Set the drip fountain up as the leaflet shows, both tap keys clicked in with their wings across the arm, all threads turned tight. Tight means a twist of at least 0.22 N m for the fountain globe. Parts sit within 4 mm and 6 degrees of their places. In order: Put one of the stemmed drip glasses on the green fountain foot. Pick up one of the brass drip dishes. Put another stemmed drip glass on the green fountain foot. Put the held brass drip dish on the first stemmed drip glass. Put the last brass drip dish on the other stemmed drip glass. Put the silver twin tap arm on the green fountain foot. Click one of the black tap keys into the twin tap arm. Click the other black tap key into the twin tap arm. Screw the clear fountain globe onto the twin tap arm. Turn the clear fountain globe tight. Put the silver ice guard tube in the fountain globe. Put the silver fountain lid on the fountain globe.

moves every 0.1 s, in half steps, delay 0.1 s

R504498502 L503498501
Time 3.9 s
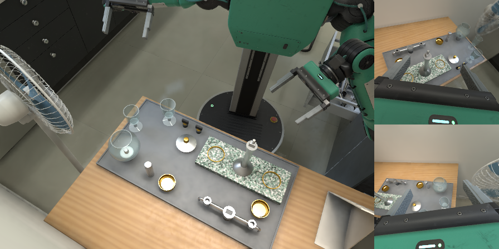C558 R452630412483551416402500521110e423664516 L565653367423554465457497590110e665695378

R504492502 L503494501
R503480501e500480500 L504482502e500484500
R503464501e500466500 L504466502e501468502
R502452503e498452501 L504452502e500456500
R502448503e499446503 L504448502e498454497
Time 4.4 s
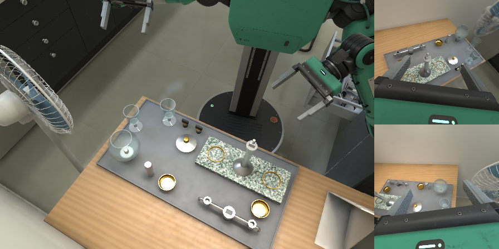C558 R452623412483551416402501521110e423657516 L565646367423554465456497590110e665688378

R504452502e498450501 L501452502e498456497
R504456502e500454500 L501456502e499460498
R503458501e500458500 L503460501e500462500
R503458501e500458500 L504460502e501462502
R504460502e500460500 L504460502e501462502
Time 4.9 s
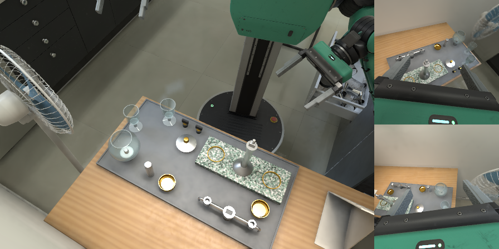C558 R452611412483551416402501521110e423644516 L565634367423554465456497590110e665676377

R504468502e503470501 L504468502e504468507
R504482502e503486501 L503482501e505482509
hold
L503500501
hold
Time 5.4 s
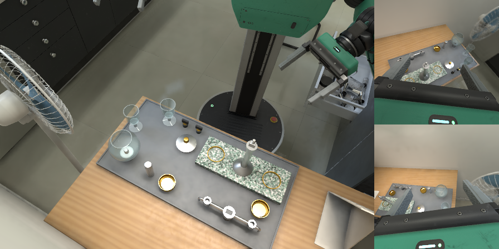C558 R452607412483551416402501520110e423641516 L565630367423554465457496590110e666672379

hold
hold
B499494496
B497480488
B495466480
B494458475
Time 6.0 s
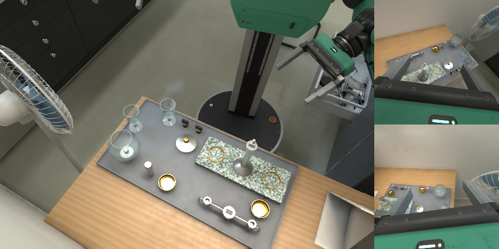C558 R447606417480551416403500523110e417641525 L559630369422553467459496591110e654672379

B494458475
B495467481
B497483490
hold
L520500493
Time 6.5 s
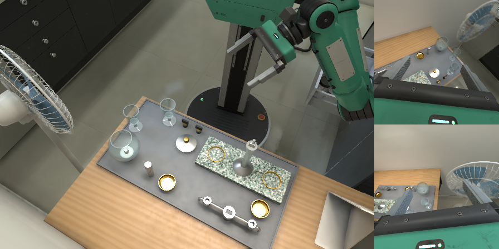C558 R423607435475551417404501529110e405639540 L532629380421554472465497594110e636672382

hold
hold
hold
hold
hold
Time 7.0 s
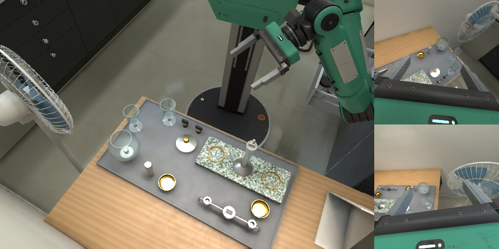C558 R424607435475551418404501529110e406641540 L533629379421554472465497594110e634671381

hold
hold
hold
E512500
E537501
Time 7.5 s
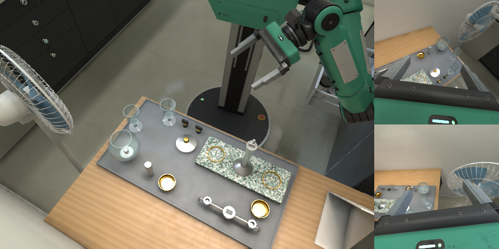C558 R425607434475551418404501529110e406641540 L534629379421554472465497594110e635672381

E565501
E580501
E573501
E548501
hold
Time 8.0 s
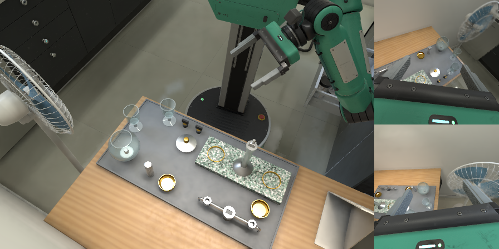C558 R425607434475551418404501529110e406641540 L534629379421554472465497594110e635671381

hold
hold
hold
hold
hold
R510522489502496500500 L515510476500496500500
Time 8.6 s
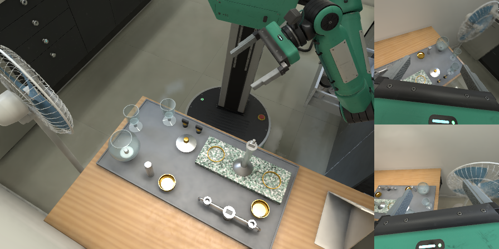C558 R425607434475551418404501529110e406641540 L534629379421554472465497594110e635671381

R517548475504490501500 L526524448500492498500
R521568462506486501500 L534538428501488498500
R524580455506484501472 L539550416501486498500
R526588456506482501500 L541558414501486498500
R529590460506482501500 L541560416501484496472
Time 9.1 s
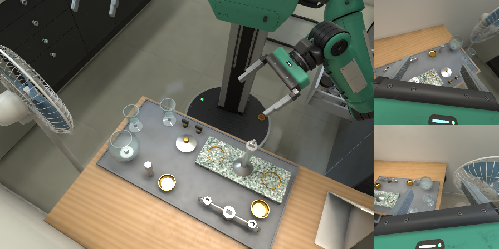C558 R430627423486556418401499516083e407646540 L542641358425556465455496589110e647676388

R532590461506482501500e501498504 L538564421501484496500
R532590461506482501500e496482501 L537568423500484498500
R530590462508482498500 L535574425500484498500
R527590460508482498500 L534580430501484496500
R525590459506482501500e496524466 L532584437501484496500
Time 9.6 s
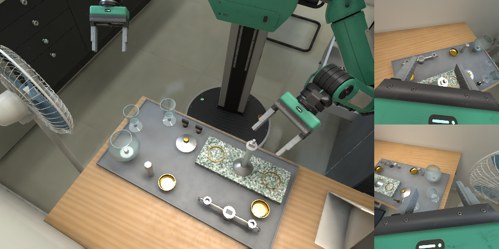C558 R438653412500561421400499499082e406643539 L551661337433559455442497581082e656682397

R523590459506482501500 L529588441501486496500
R525592461506482501500 L526592448501486496500
R526590463506482501500 L524594455500484498500
R526590463506482501500 L520600462500484498500e490536533
R522586466506484501500 L517602469501484496500
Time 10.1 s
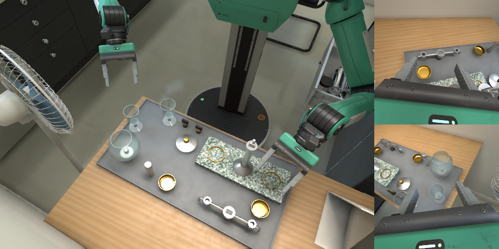C558 R445679400513566426402499482082e410662528 L558688322442562446431498572082e657689405

R517572475506486501500 L513604478501484496500
R511554487504490499500 L511602485501486498500
R507528496502496500500 L508584492500488498500
L505560497500490498500
L502530501
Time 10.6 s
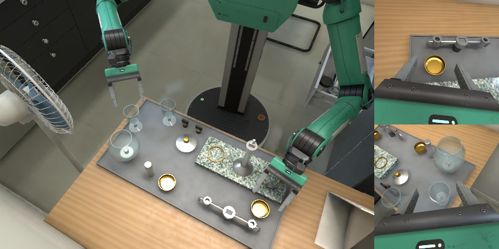C558 R447692396519569430403500474082e413669523 L560713317451564441423500563082e653697413

L502508501
hold
hold
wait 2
L501496504
R501496504 L501494504
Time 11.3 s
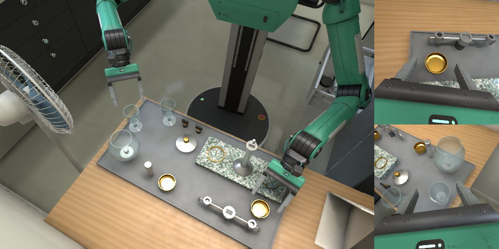C558 R447691396518569430403500475082e413669523 L560714317451564440422500563082e653698413

hold
hold
hold
R502514493 L491510490
R504532483500498500500 L483524480
R503546481 L481534480500500498500
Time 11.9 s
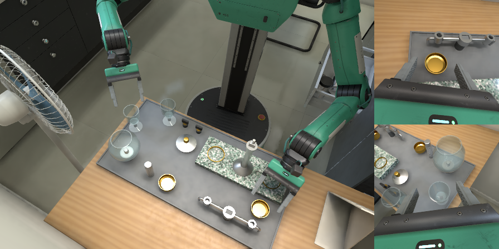C558 R447694395519569430403500474082e414671522 L559715316451564440422500563082e650698412

R504552484 L486536485
R504552491 L495528495
R503546497 L500516502
R502532501 L502508501
R500520502
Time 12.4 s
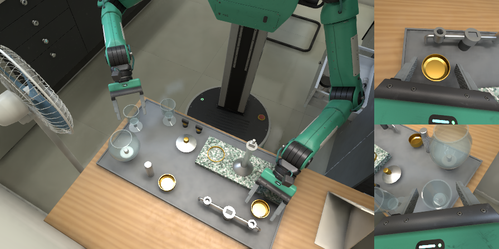C558 R448708392519569430404500474082e417677521 L556723313452564440422501563082e647699412

R500510500
hold
hold
R503496503500500500468 L502498501500500500470
hold
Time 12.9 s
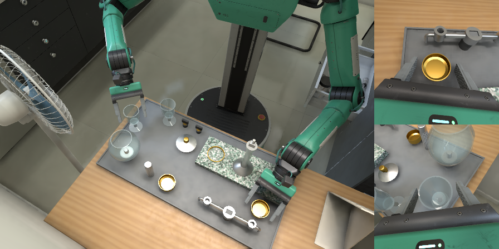C558 R448710392519569430404500474082e418678521 L556723313452564440422501563082e647699412

R500498502
L500498502
hold
R500498502500500500493 L500498502500500500493
R500498502500500500504 L500498502500500500504
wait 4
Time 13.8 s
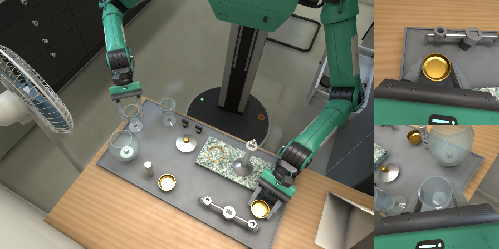C558 R448709392520569430404501474057e418677521 L556723313452564440422501563058e647699412

R506472509499502502500 L500474502500506500500
R513444518499504502500 L500446502500514502500
R523420525500506500500 L502422501500524502500
R534406531500508500500 L504408499500530500500
R543404531500508500500 L507404494500534500500
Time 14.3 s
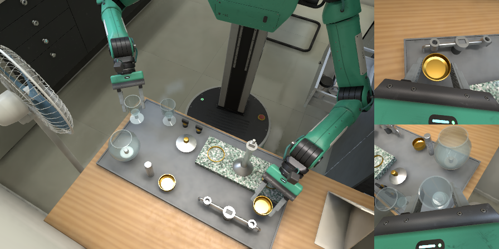C558 R452694397516569429402500478057e415673523 L556708313443564449434501575058e653691405

R550408527500508500500 L509404487500536502500
R561414520500508500500 L514406480500534502500
R571420511500508500500 L519410477502534500500e497450453
R577430495500508500500 L525418469502534500500
R584438481498508500500 L530426462500532502500
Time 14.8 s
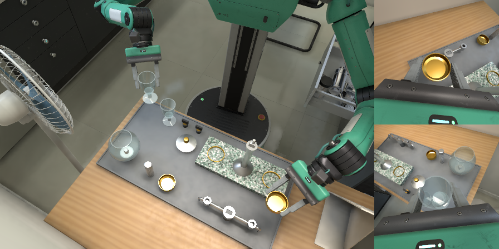C558 R470671400510569428401500486057e416676507 L560684307429565471462500592058e655676392

R589452470498508500500 L530446464499526502500
R595462468500506498500 L524464471498518500500
R599472474500506498500 L513484486500510500500
R601480483500508500500e557498381 L504494499
R605488493500508500500e539468390
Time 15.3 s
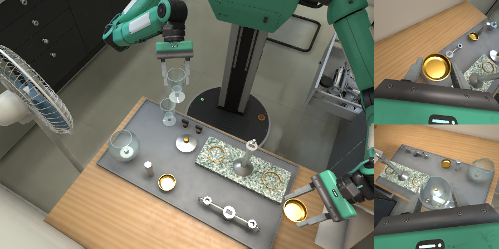C558 R496662392504569427400500494057e431681470 L565676300425564482476499597058e652669386

R604494497500508500500e529448394
R602504487500508498500e534442397
R599510476500506498500e542438403
R595516466500506500500e548436410
R593520461500508500500e553428413
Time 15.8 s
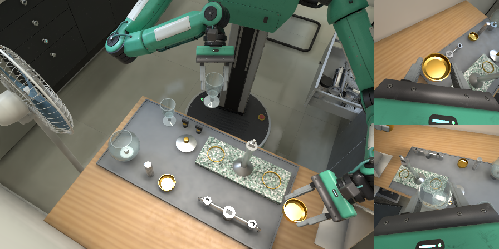C558 R524664386498568427400499502057e442665442 L565676300425564482476499597058e652669386

R590524455501508498500e557426420
R587526452501506498500e559428430
R585532450500506498500e565428437
R580534449500506498500e571428443
R577538446502506500500e576428448
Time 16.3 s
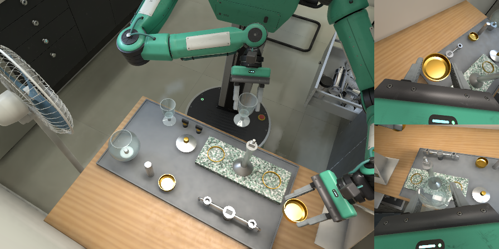C558 R549673372493568427400499509057e461645421 L565676300425564482476499597058e652669386

R574540443502508500500e583452459
R569544438501508498500e582494474
R564548435501506498500e583522484
R555552431500506498500e578526489
R546552427500508498500e575526494
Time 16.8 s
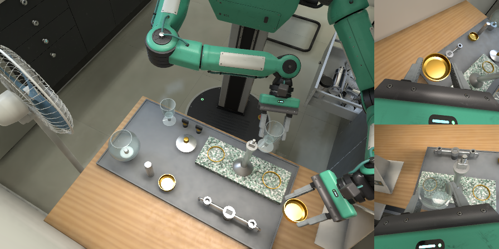C558 R567686353486568428401499517057e484641414 L565676300425564482476500597058e652669386

R530554422500508498500
R514554424500506498500
R499546436501504498500
R489534457501504498500
R490516478
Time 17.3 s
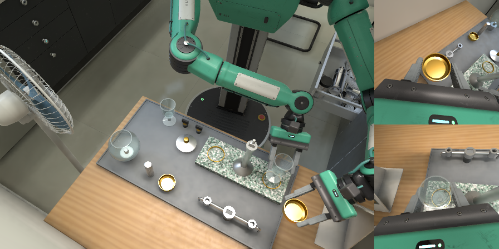C558 R571700334482568429403499524057e497647414 L565676300425564482476499597058e652670386

hold
R499500504
hold
hold
hold
R497498503
